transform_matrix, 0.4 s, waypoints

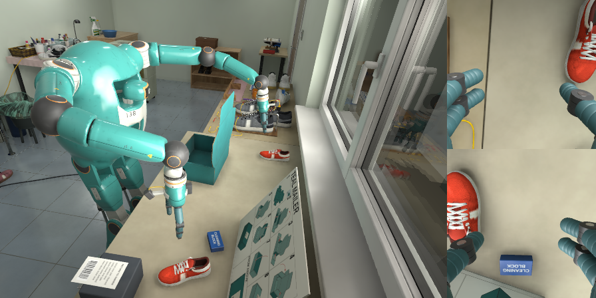R 518 -392 877, -2 1 -100, -60 80 2, 80, tips 0 -49 146, 12 48 147, -12 47 147. L 645 390 881, 20 5 -98, 20 -98 -1, 80, tips 0 49 145, 12 -47 147, -12 -48 147. Base. Camera 800 -933 1476, -23 84 -49, 95 30 6
right matrix: -0.797 -0.604 -0.017 0.518 -0.604 0.797 0.009 -0.392 0.008 0.017 -1.000 0.877; gripper: 0.080; thumb: 0.000 -0.049 0.146; index: 0.012 0.048 0.147; middle: -0.012 0.047 0.147
left matrix: 0.960 0.201 0.197 0.645 0.196 -0.980 0.048 0.390 0.202 -0.008 -0.979 0.881; gripper: 0.080; thumb: 0.000 0.049 0.145; index: 0.012 -0.047 0.147; middle: -0.012 -0.048 0.147
base: 0.000 0.000 0.000

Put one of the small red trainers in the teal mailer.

right matrix: -0.792 -0.611 -0.017 0.522 -0.611 0.792 0.009 -0.404 0.008 0.017 -1.000 0.871; middle: -0.012 0.048 0.147
left matrix: 0.958 0.203 0.201 0.658 0.196 -0.979 0.052 0.390 0.207 -0.011 -0.978 0.875; thumb: 0.000 0.050 0.146; index: 0.012 -0.048 0.147
